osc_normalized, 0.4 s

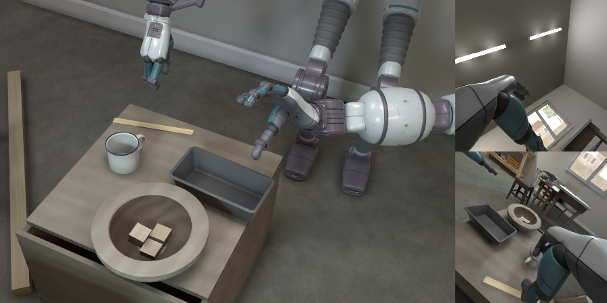R 387 -480 546, 0 0 -100, 100 7 0, 36, tips 22 17 146, 24 92 136, 8 54 93. L 610 -168 674, 90 -42 -9, 2 26 -97, 119, tips 21 14 152, 30 -130 154, 6 -130 154. Camera 1464 14 1483, -68 -18 -71, -31 95 5

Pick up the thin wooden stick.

[-0.060, -0.120, -0.349, 0.001, 0.003, 0.050, 0.56, 0.008, 0.036, -0.037, 0.009, -0.026, -0.006, 0.000, 0.000, 0.000, 0.000, 0.000, 0.000, 0.000, 0.000, 0.000, -1.00, 0.000, 0.000, 0.000, 0.000, 0.000, 0.000, 0.000, 0.000, 0.000]
